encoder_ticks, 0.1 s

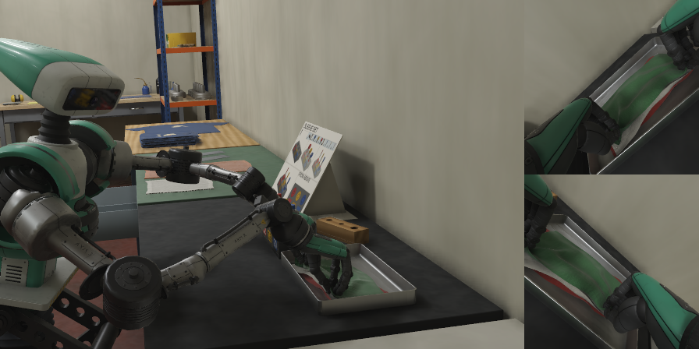R joints 66 33 -52 92 38 -65 30, 657 -98 33, 14 4 -99, 95 29 14, 0, tips 14 37 123, 21 47 124, 3 45 124, -13 47 122, -28 49 109. L joints 88 39 -82 102 40 -74 70, 610 93 34, 8 0 -100, -100 -4 -8, 0, tips 20 -43 122, 22 -55 127, 5 -39 122, -13 -47 122, -28 -49 109. Torso joints 171. Base. Camera 500 -1383 526, 1 98 -19, 100 -2 -5
2798,2420,1458,3097,2477,1310,2387,0,14,37,123,21,47,124,3,45,124,-13,47,122,-28,49,109,3047,2487,1113,3208,2500,1203,2847,0,20,-43,122,22,-55,127,5,-39,122,-13,-47,122,-28,-49,109,171,0,0,2048

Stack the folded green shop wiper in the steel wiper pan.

2802,2417,1458,3092,2484,1304,2383,0,18,63,112,19,34,117,4,42,121,-13,50,122,-28,52,109,3051,2480,1116,3196,2516,1196,2834,0,19,-65,112,20,-34,118,5,-42,122,-13,-50,122,-29,-52,109,171,0,0,2048
